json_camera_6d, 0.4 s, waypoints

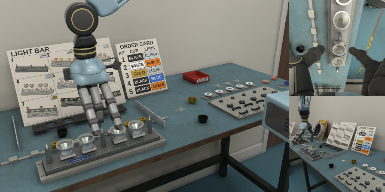R -152 56 831, 4 93 37, 46 31 -83, 64, tips 0 -45 176, 30 124 157, 0 43 178, -30 124 157. Base. Camera 1308, -4 -92 -39
{"arm": {"position": [-0.152, 0.056, 0.831], "rotation": [0.887, -0.205, 0.414, 0.460, 0.305, -0.834], "gripper": 0.064, "thumb": [0.000, -0.045, 0.176], "index": [0.030, 0.124, 0.157], "middle": [0.000, 0.043, 0.178], "ring": [-0.030, 0.124, 0.157]}, "base": [0.000, 0.000, 0.000]}

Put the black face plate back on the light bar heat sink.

{"arm": {"position": [-0.152, 0.056, 0.831], "rotation": [0.887, -0.207, 0.413, 0.460, 0.305, -0.834], "gripper": 0.081, "thumb": [0.000, -0.060, 0.180], "index": [0.030, 0.115, 0.165], "middle": [0.000, 0.055, 0.181], "ring": [-0.030, 0.115, 0.165]}, "base": [0.000, 0.000, 0.000]}
